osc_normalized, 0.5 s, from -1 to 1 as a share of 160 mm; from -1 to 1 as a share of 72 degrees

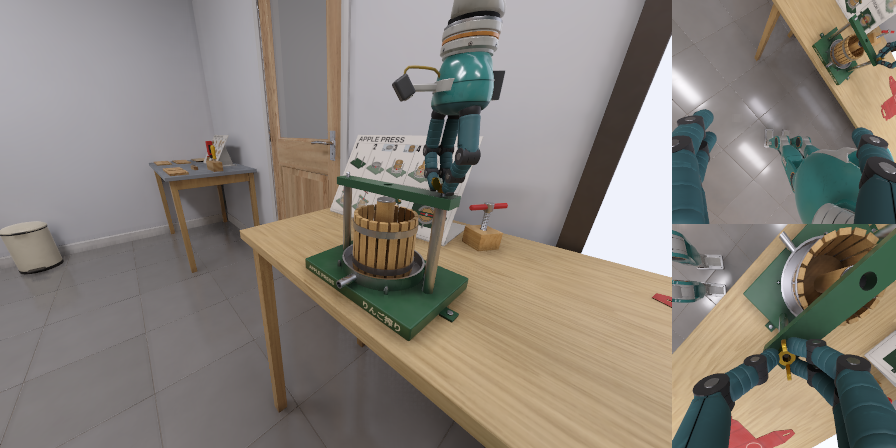R 548 -121 212, 2 -1 -100, 100 9 2, 6, tips 0 -12 146, 12 10 146, -12 11 147. L 251 413 485, 37 -30 -88, 3 -94 33, 126, tips 0 75 145, 12 -74 147, -12 -74 147. Base. Head 4 21. Camera 201 7 277, 93 7 -36, 8 -100 0

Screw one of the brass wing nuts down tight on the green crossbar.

[0.026, 0.061, 0.032, 0.006, 0.006, 0.003, 0.82, 0.000, -0.085, 0.029, 0.000, 0.065, 0.017, 0.000, 0.085, 0.025, 0.000, 0.000, 0.000, 0.000, 0.000, 0.000, -1.00, 0.000, 0.000, 0.000, 0.000, 0.000, 0.000, 0.000, 0.000, 0.000, 0.000, 0.000, 0.000, 0.000, 0.000]
